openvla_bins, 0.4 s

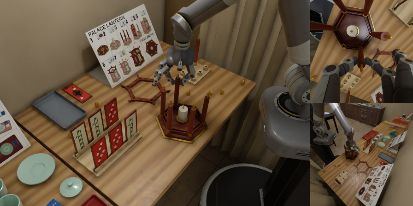R 98 -96 1238, -4 72 69, -99 -13 8, 16, tips 0 -21 175, 30 96 176, 0 18 178, -30 95 176. Base. Camera 969, 2 -72 -69

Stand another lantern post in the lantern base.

128 134 133 128 128 128 1 128 128 128 128 128 128 128 128 128 128 128 128 128 128 128
